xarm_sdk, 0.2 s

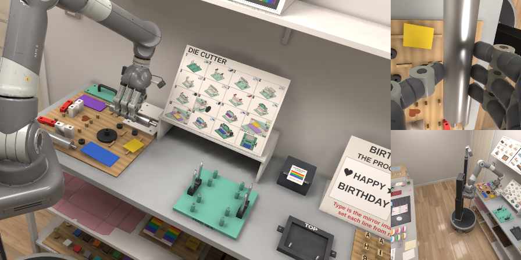R 456 186 214, -21 -15 -97, -77 -58 26, 29, tips 0 -25 174, 30 27 178, 0 27 178, -30 27 178. Camera 45 -854 1011, 45 66 -60, 88 -46 15
arm.set_servo_cartesian([455.7, 185.6, 213.6, 165.0, 0.1, -52.9])
arm.set_gripper_position(163)
arm.move_thumb(0.0, -25.1, 174.2)
arm.move_index(30.3, 27.4, 177.8)
arm.move_middle(0.0, 27.4, 177.8)
arm.move_ring(-30.3, 27.4, 177.9)

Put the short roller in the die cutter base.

arm.set_servo_cartesian([485.0, 140.2, 215.4, 165.0, -0.2, -52.9])
arm.set_gripper_position(81)
arm.move_thumb(0.0, -4.4, 165.9)
arm.move_index(30.3, 15.0, 174.3)
arm.move_middle(0.0, 15.0, 174.3)
arm.move_ring(-30.3, 15.0, 174.4)
